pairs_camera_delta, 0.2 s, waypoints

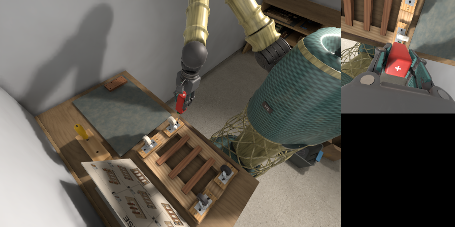R 56 -60 716, -10 59 80, -69 -62 37, 42. Base. Camera 1652, 8 -57 -81

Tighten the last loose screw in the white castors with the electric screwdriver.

grip=-40 | base forward=+0 left=+0 turn_left=+0.0
